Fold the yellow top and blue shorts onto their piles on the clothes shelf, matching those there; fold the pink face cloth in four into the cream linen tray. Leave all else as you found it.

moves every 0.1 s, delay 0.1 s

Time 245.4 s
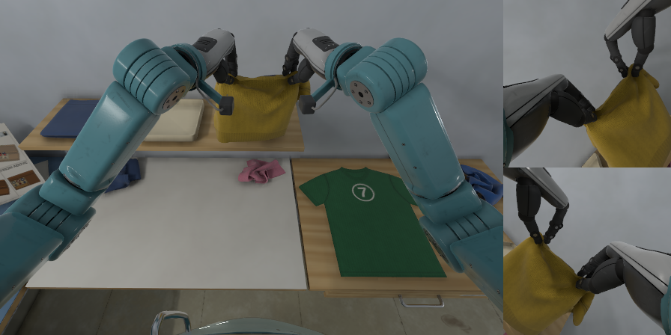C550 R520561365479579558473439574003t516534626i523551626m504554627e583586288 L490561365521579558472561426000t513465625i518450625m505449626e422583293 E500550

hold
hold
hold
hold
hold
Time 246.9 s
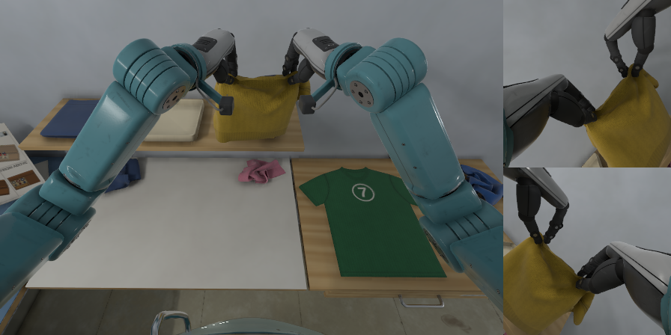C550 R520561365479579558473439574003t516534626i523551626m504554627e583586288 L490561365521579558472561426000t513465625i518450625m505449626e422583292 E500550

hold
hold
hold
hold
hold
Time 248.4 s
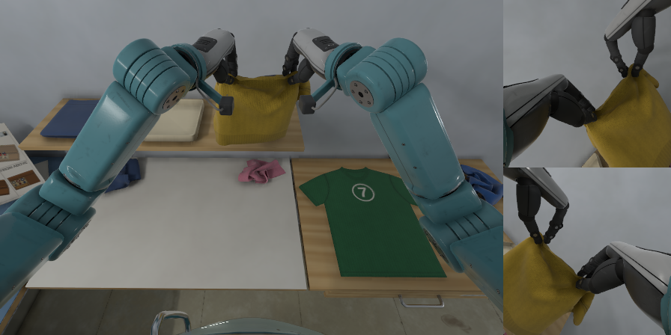C550 R520561365479579558473439574003t516534626i523551626m504554627e583586288 L490561365521579558472561426000t513465625i518450625m505449626e422583292 E500550

R500510500e497513500 L500510500e506515499
R500515500e496518500 L500515500e506520499
R500518500e496521500 L500518500e505523499
R500523500e497524499 L500523500e505526498
R500527500e498527497 L500527500e504529496
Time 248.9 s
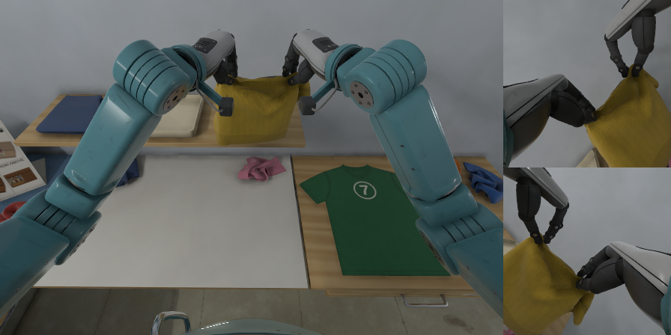C550 R520561365479579558473439574003t516534626i523551626m504554627e581587288 L490561365521579558472561426000t513465625i518450625m505449626e424585291 E500550

R500526500e498526498 L500526500e504528497
R500523500e498524500 L500523500e503525499
R500520500e498522501 L500521500e503523501
R500521500e498522501 L500521500e503523500
R500521500e499522501 L500520500e503523501
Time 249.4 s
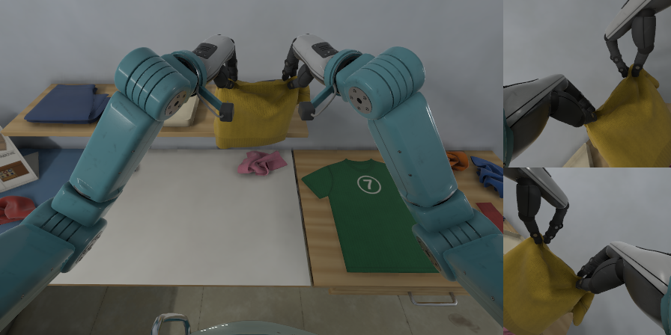C550 R520562364479579558473439574003t516534626i523551626m504554627e580590286 L490563364521579558472561426000t513465625i518450625m505449626e426589290 E500550

R500521500e499523501 L500521500e503523501
R500520500e498522502 L500521500e503523501
R500522500e498523501 L500522500e503524501
R500521500e499523502 L500521500e503523502
R500522500e499523502 L500522500e503524502
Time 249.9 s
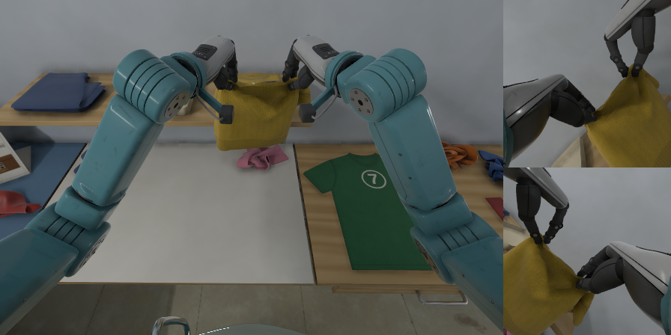C550 R520563363479579558473439574003t516534626i523551626m504554627e579590285 L490563363521579558472561426000t513465625i518450625m505449626e427589288 E500550

R500522501e498523502 L500522500e503525501
R500523501e498524501 L500523500e503525501
R500521500e498523503 L500521500e503523502
R500522500e499524502 L500522500e503524502
R500522500e499524502 L500522500e503524502
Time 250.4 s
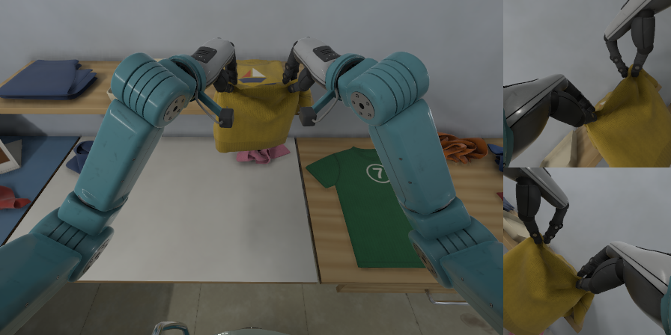C550 R520563361479579558473439574003t516534626i523551626m504554627e579591284 L490563361521579558472561426000t513465625i518450625m505449626e429590287 E500550

R500522500e498524502 L500522500e503525502
R500521500e498524503 L500521500e503524502
R500521500e498523503 L500521500e504524503
R500521500e498524503 L500521500e504525502
R500521500e498524503 L500521500e504525502
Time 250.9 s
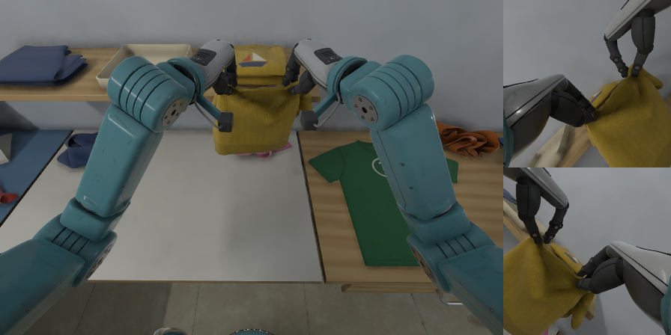C550 R520562359479579558473439574003t516534626i523551626m504554627e578592283 L490563358521579558472561426000t513465625i518450625m505449626e430592285 E500550

R500519499e498523504 L500519500e505524503
R500515499e497520507 L500515500e506521506
R500510499e497515506 L500509499e505516505
Re497508503 L500504499e504509502
hold
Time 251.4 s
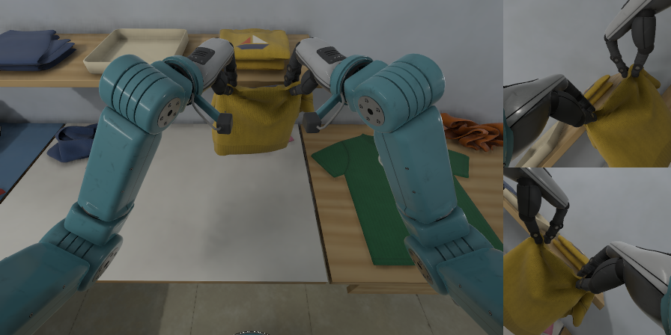C550 R520560355479579557473439574003t516534626i523551626m504554627e577592282 L490561355521579558472561426000t513465625i518450625m505449626e433592284 E500550

hold
hold
hold
hold
hold
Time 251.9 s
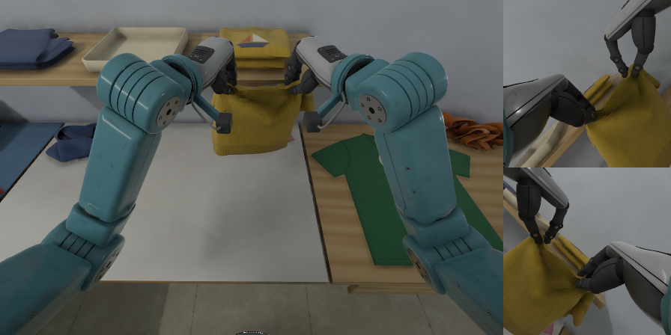C550 R520560355479579558473439574003t516534626i523551626m504554627e576592282 L490560355521579558472562426000t513465625i518450625m505449626e433593284 E500550

hold
hold
hold
hold
R500501500 L500501500
R498504500 L498504500
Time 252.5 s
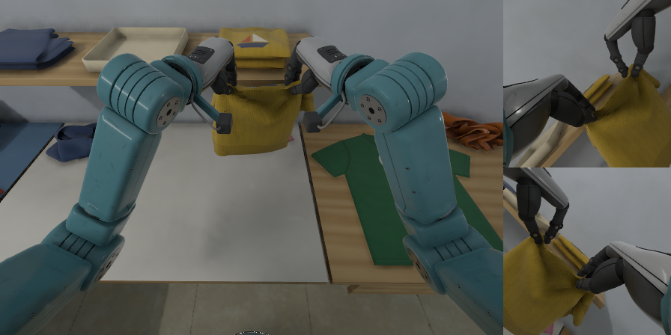C550 R520560355479579558473439574003t516534626i523551626m504554627e576592282 L490560355521579558472561426000t513465625i518450625m505449626e433593284 E500550

R497508500 L496508500e489501497
R495512500 L495512500e481500496
R494515500 L494514500e482503493
R492518500 L493518500e488508488
R492522500 L492521500e494514483
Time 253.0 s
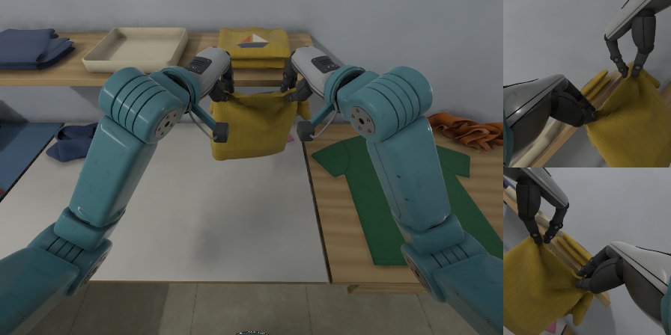C550 R519565355479579558473439574003t516534626i523551626m504554627e576595280 L488565355521579558472561426000t513465625i518450625m505449626e427593282 E500550

R492524500 L491524501e495515481
R492525500 L491525501
R493525501 L492525501
R494525501 L494525501
R496525501 L496525502
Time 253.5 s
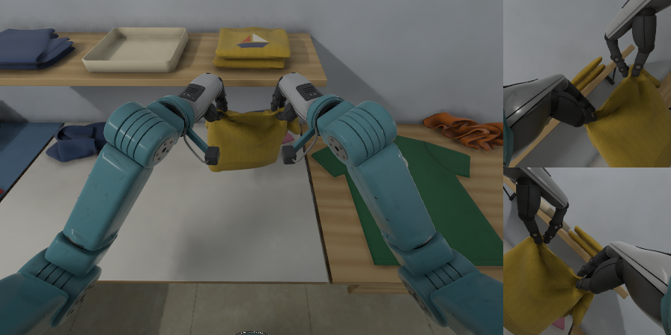C550 R515577355479579558473439574003t516534626i523551626m504554627e574600273 L484577355521579558472562426000t513465625i518450625m505449626e424600273 E500550

R497525502 L497525502
R499525504500501500500 L499525503
R500525506 L500525506
R500526509 L500525510
R500524513 L500524513
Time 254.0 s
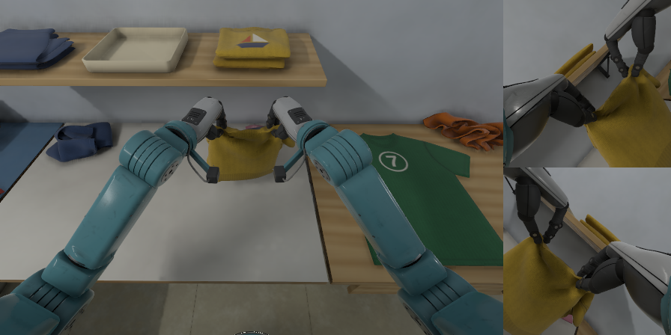C550 R513589357479579558473439574003t516534626i523550626m504554627e574605267 L483589356521579558472561426000t513465625i518450625m505449626e422604266 E500550

R500519516 L500519516
R500514518 L500514518
R500510520 L500509520
R500507521 L500507520
R500504520 L500504520
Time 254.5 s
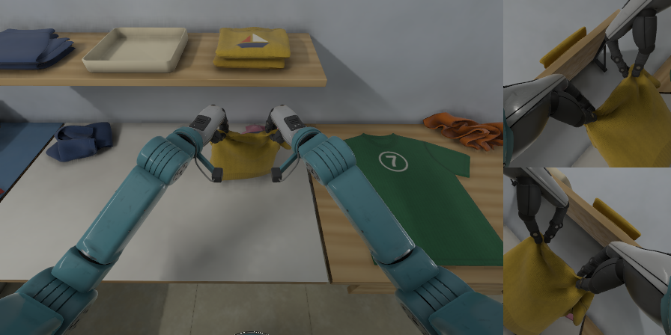C550 R513599364479579558473439574003t516534626i523550626m504554627e573604268 L483599364521579558473561426000t513465625i518450625m505449626e423603267 E500550

R500503517 L500503518
R501501514 L500501514
R501500511 L500501510
R500500506 L500500506
hold
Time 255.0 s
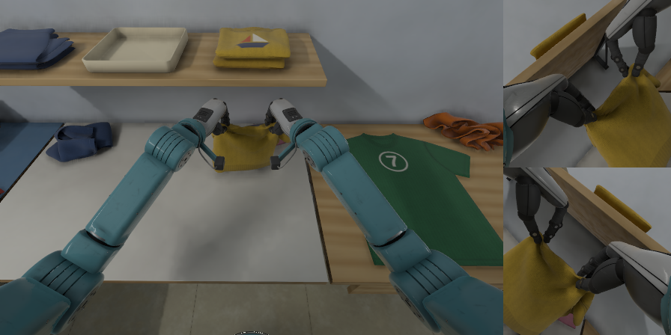C550 R513601374479579558473439574003t516534626i523550626m504554627e571601273 L483601374521579558472561426000t513465625i518450625m505449626e425601273 E500550

hold
hold
hold
hold
hold
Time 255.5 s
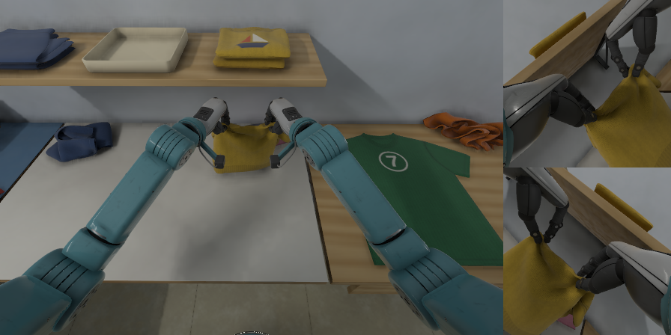C550 R513601375479579558473439574003t516534626i523550626m504554627e571601273 L483601375521579558473561426000t513465625i518450625m505449626e425600273 E500550

hold
hold
hold
hold
hold
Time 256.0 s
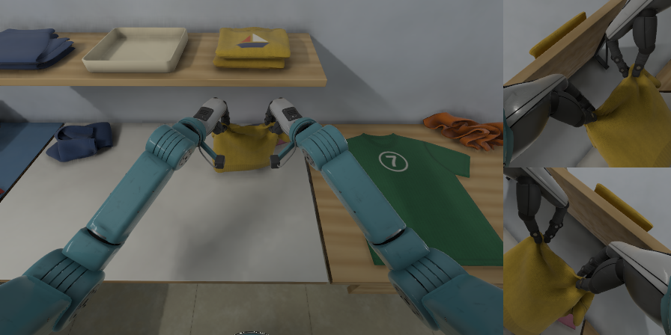C550 R513601375479579558473439574003t516534626i523550626m504554627e571601273 L483601375521579558473561426000t513465625i518450625m505449626e425600273 E500550

hold
hold
hold
hold
hold
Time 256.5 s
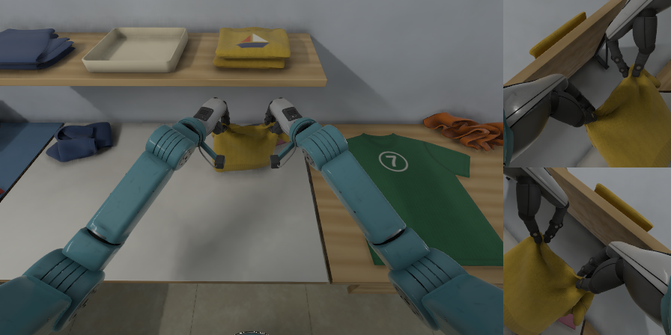C550 R513601375479579558473439574003t516534626i523550626m504554627e571601273 L483601375521579558473561426000t513465625i518450625m505449626e425600273 E500550

hold
hold
hold
hold
hold
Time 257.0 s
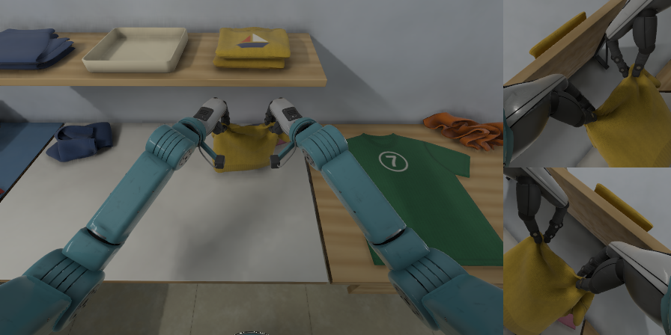C550 R513601375479579558473439574003t516534626i523550626m504554627e571601273 L483601375521579558473561426000t513465625i518450625m505449626e425600273 E500550

hold
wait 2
R500499501e503498502 L500500501
R500499503e505496505 L500500503
R500500505e505495506 L500500505
R500500506e504495506 L500499506
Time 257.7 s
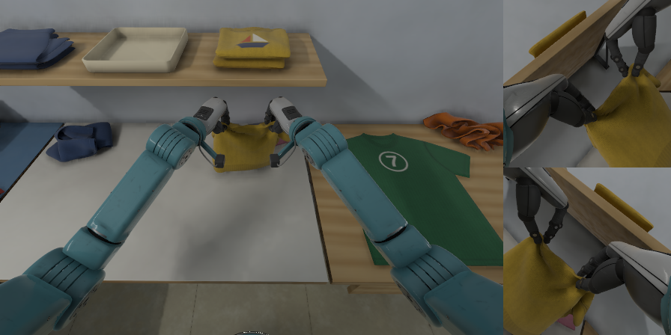C550 R513601375479579558473439574003t516534626i523550626m504554627e572600274 L483601375521579558473561426000t513465625i518450625m505449626e425600273 E500550

R500500506e503495506 L500499506500500499500
R500499506e502495505 L500500506
R500500506 L500500506
R500499506501500500500 L500500506
R500500505 L500500505
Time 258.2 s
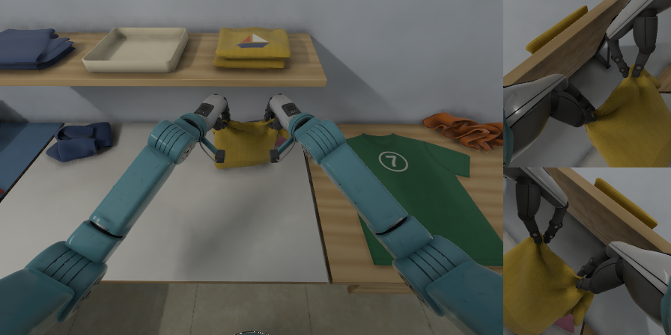C550 R513601379479579558473439574003t516534626i523550626m504554627e573598277 L483601379522579558473562426000t513465625i518450625m505449626e426599275 E500550

R500500505 L500500505
R500500505 L500500505
hold
hold
hold
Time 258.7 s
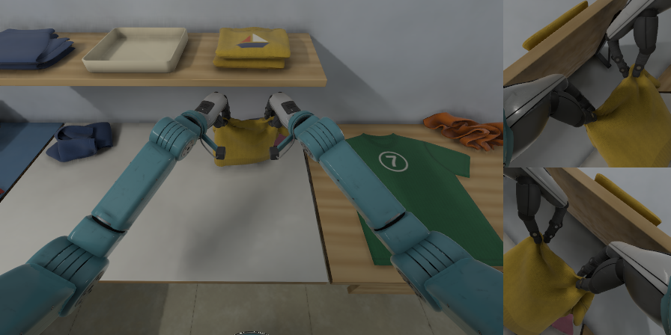C550 R513601381479579558473438574003t516534626i523550626m504554627e572597278 L483601381522579558473562426000t513465625i518450625m505449626e427598277 E500550

hold
hold
hold
hold
R499502498 L500502498
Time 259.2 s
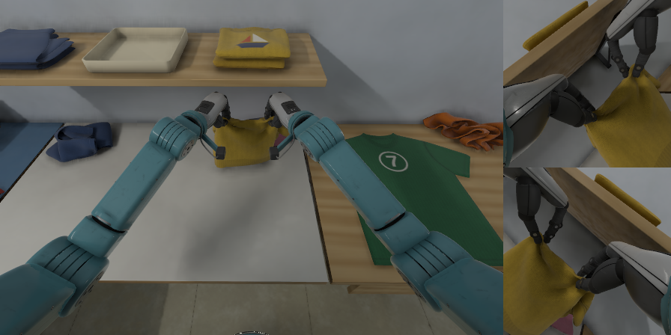C550 R513601381479578558473438574003t516534626i523550626m504554627e572597279 L483601381522579558473562426000t513465625i518450625m505449626e427598277 E500550

R499504496 L500504497
R500507495 L500507495500499500500
R500509494 L500509493
R500511492 L500511491
R500512490499499500500 L500512491
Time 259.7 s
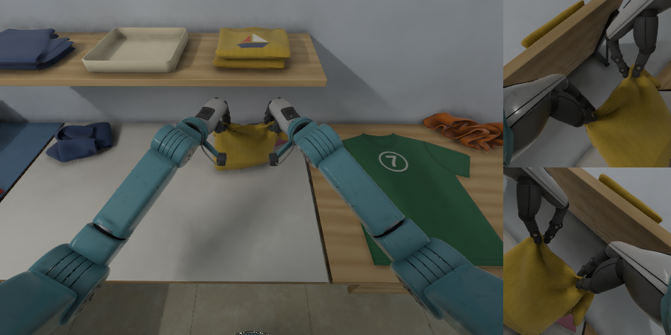C550 R513604379479578558473438574003t516534626i523550626m504554627e572599276 L483604378521579558474562426000t513465625i518450625m505449626e427600275 E500550

R500514489 L500514489
R500515487 L500516487
R500517486 L500516486
R500517485 L500516485
R500517485 L500517485
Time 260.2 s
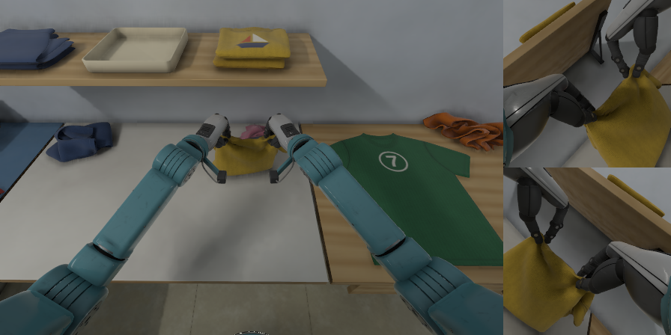C550 R513612372479579558473439574003t516534626i523550626m504554627e573603270 L483612372521579558474562426000t513465625i518450625m505449626e427604268 E500550

R500517484 L500518484
R500517484 L500517484
R500517484 L500517484
R500517484 L501516484
R500517484 L501517484
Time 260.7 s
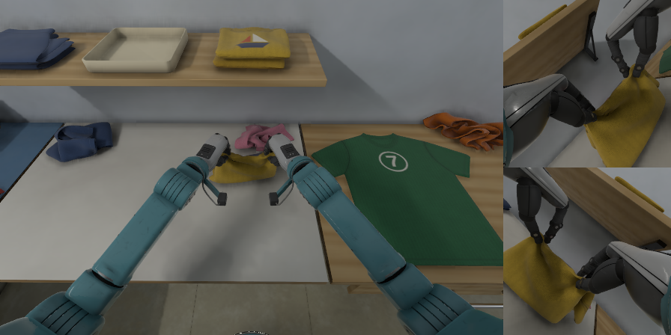C550 R513621364479579557473439574003t516534626i523550626m504554627e573608261 L483621364521579558474562426000t513465625i518450625m505449626e427609259 E500550

R500516483 L500517484
R500516483 L500517484
R500516484 L500516483
R500516484 L500516483
R500516483 L500516483e499504483
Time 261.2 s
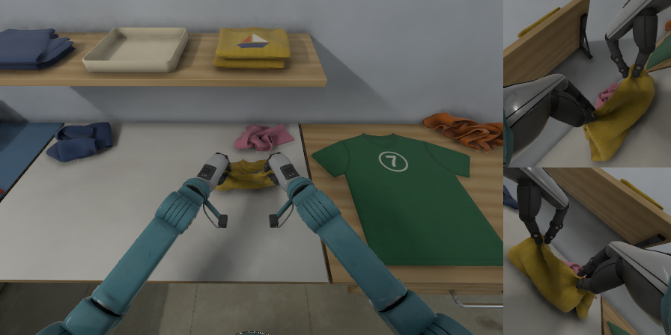C550 R513629355478579558473439574003t516534626i523550626m504554627e572611251 L483630355521579558474562426000t513465625i518450625m505449626e428612249 E500550

R500516482 L500516483
R500516483 L500516483
R500515483 L500515483
R500515483 L500514483
R500514484 L500513484
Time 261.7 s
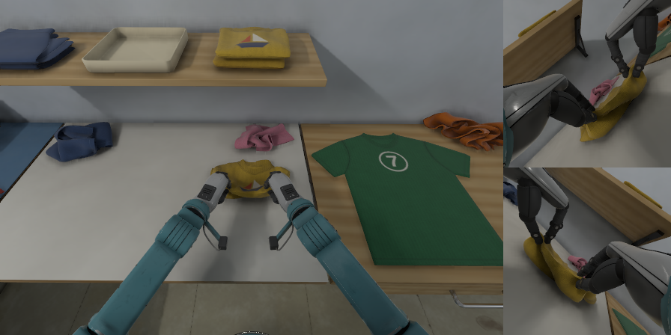C550 R513637347478579557473439574003t516534626i523550626m504554627e570614241 L483637347521579558474562426000t513465625i518450625m505449626e429614239 E500550

R500512485 L500512485
R500511487 L500511487
R500508488 L500509488
R500507490 L500507490
R500505492 L500505492
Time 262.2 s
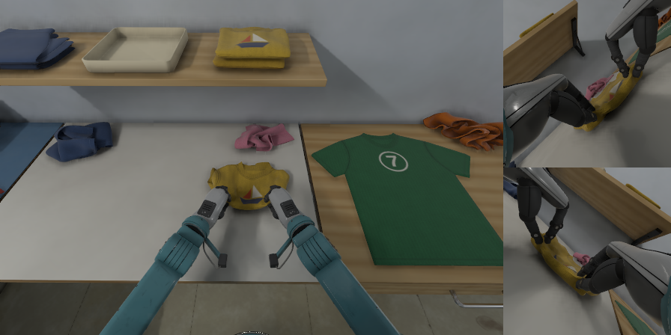C550 R513643339479579558473439574003t516534626i523550626m504554627e568614232 L483643339521579558474562426000t513465625i518450625m505449626e431614231 E500550

R500504494 L500504494
R500503496
hold
hold
hold
hold
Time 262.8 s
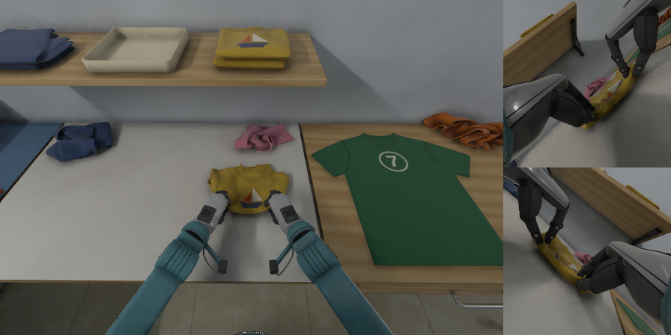C550 R513644336479579558473438574003t516534626i523550626m504554627e567615229 L483645337521579558474562426000t513465625i518450625m505449626e432614228 E500550

R500499500t501523492i497490495m501492495 L500499499t504480493i502513495m500505497
Rt500508496i499503499m500503498 L500498499t503493497i503500499m499494499
R501498499t499492499i499517501m500517500 L500498499t502509499i503482500m499482499
R501497499t499486499i500520500m500519499 L500498499t501514499i501478501m500478500
Rt499484500i498519499m501516499 L500498499500501501500t500516500i500477499m500484500
R500498499t500491500i498510499m500506499e502500500 L499497499t500509500i500488499
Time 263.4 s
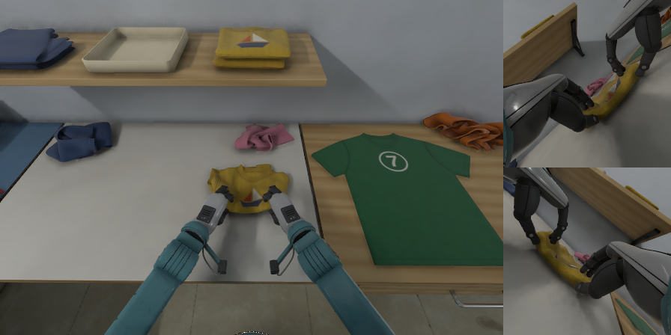C550 R513643336479579557473439574029t515525625i523568626m504571626e568614229 L483644336521579558474562426028t515474624i521433626m504430626e431614228 E500550

R500497499500501499500t500497500i499503500e502500500 L499497499i500496499
Rm500499500 L499498499
R500497499t500501500i500499500 L500498499i500501500
L499497499
R500498499
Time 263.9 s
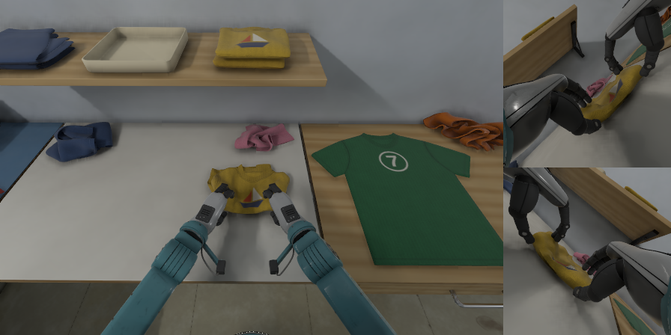C550 R514642336480579558473439574039t515520624i521574626m504574625e569614229 L483642336521579558473561426039t515480624i521426625m504426625e430614228 E500550

R501498499 L500498499
hold
L500499500
hold
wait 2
R502494498500499500500 L498494498500501500500
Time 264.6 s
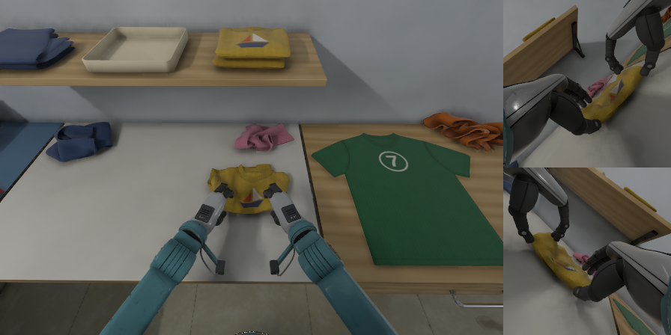C550 R514642335480579558473439574038t515520624i521573625m504574625e569614229 L482642335521579558473561426039t515480624i521427625m504426625e429614227 E500550

R504488497500497501500 L495488497500503500500
R508482496501496501500 L492483496500504500500
R510480497501494501500 L490480497500506500500
R513483499500491500500 L486483498500508500500
R517488502500489500500 L483488502500511500500
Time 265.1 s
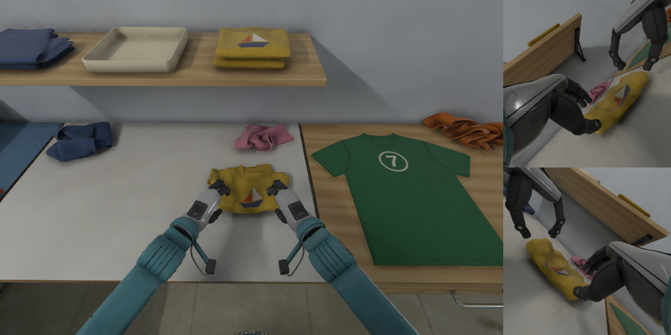C550 R516636334477579557470438573038t515520624i521573625m504574625e579612231 L480636334523579557469561427039t515480624i521427625m504426625e419612230 E500550

R520492507500488500500 L480493507499512500500
R522495512499487500500 L478495512499513500500
R523497516499486500500 L477496516499514500500
R522497519499486500500 L478497519499514500500
R520498520499487500500 L479498521499513500500
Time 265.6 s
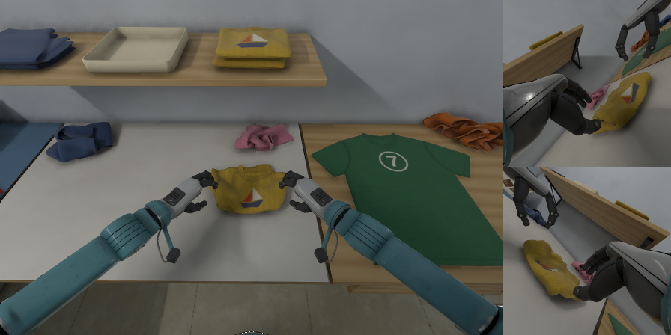C550 R525631337466579551455438565038t515520624i521573625m504574625e604599246 L471631337534579551455561435039t515480624i521427625m504426625e394598245 E500550

R519499520499487500500 L481499521499513500500
R517501520499487499500 L484501520499513500500
R516503521499487499500 L485503520499513501500
R513507522499487499500 L487507521499513501500
R511509522499487498500 L489509522499513502500
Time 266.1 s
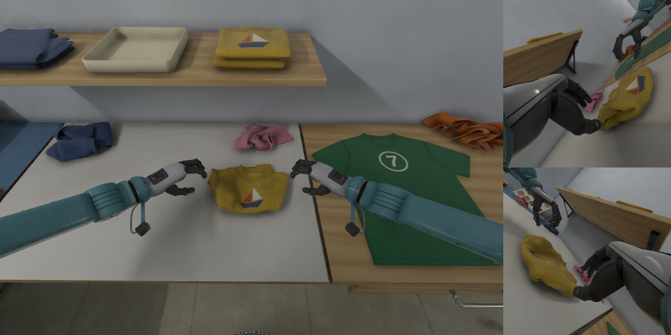C550 R534631347455580541441439553038t515520624i521573625m504574625e614578268 L462631347545580540441560447039t515480624i521427625m504426625e384575268 E500550

R508510520499488498500 L493510520498512502500
R506509517499490498500 L495509517498510502500
R504508512499492499500 L497508513499508501500
R502505509499495499500 L498506509500506501500
R501503505 L500504505
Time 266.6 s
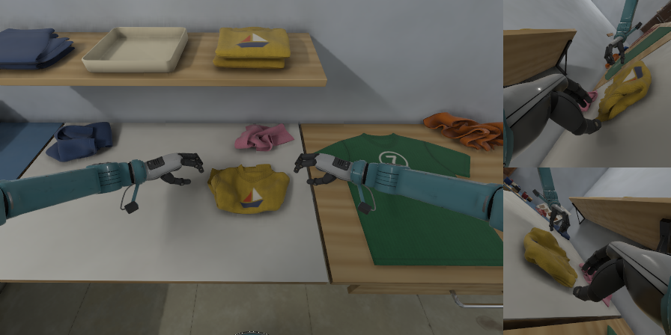C550 R539635357450581530430442541038t515520624i521573625m504574625e605571283 L457635357550582529429558459039t515480624i521427625m504426625e394569283 E500550

R500501502500499500500
L500500500
hold
hold
R499502500500499499500 L500501500500501500500
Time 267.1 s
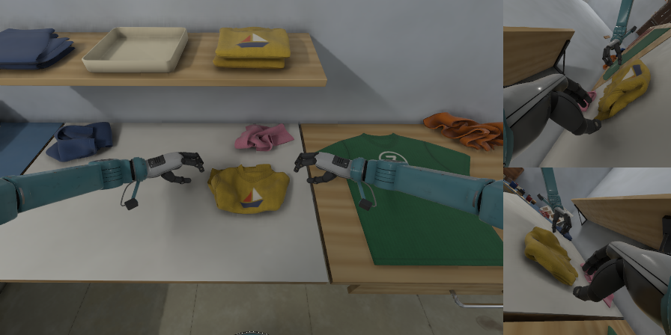C550 R540636359449581527428442538038t515520624i521573625m504574625e603571285 L457636359551582527427557462039t515480624i521427625m504426625e396569285 E500550

R499503500500498499500 L500501500500502500500
R499504501500497499500 L501501501499504500500
R498504501499496499500 L502502501499505501500
R497506502499496499500 L504503501500505501500
R496506502499495499500 L505504501500505501500
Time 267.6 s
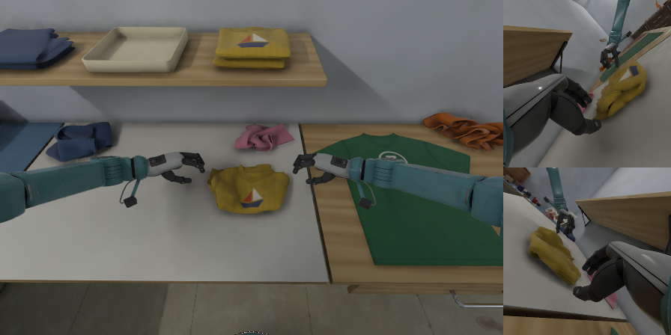C550 R539638359449582524425443535038t515520624i521573625m504574625e600571286 L457637359551582523425557466039t515480624i521427625m504426625e399569287 E500550

R495507501499495499500 L506504501499506501500
R494506502500495499500 L507503502499506501500
R493507502500495499500 L508504503499506501500
R492506502499495499500 L509505502499506501500
R491506502499496499500 L510505501500505501500
